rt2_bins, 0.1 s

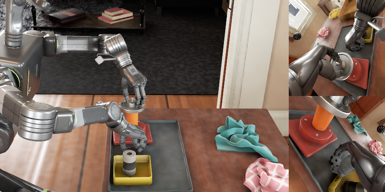R 508 -175 29, 0 0 -100, 85 52 0, 33, tips 15 23 124, 24 70 125, 6 72 125, -10 42 56, -22 42 51. L 499 -44 165, 0 1 -100, -75 66 0, 39, tips 16 -20 125, 23 -74 126, 6 -74 125, -10 -43 56, -22 -41 51. Base. Camera 591 -1507 945, -3 89 -46, 100 4 2

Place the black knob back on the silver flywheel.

0 128 128 138 128 128 128 206 128 128 128 128 128 128 128 128 128 128 128 128 128 128 128 129 128 140 128 128 128 99 128 128 128 128 127 128 128 127 128 128 128 129 129 129 131 128 128 128
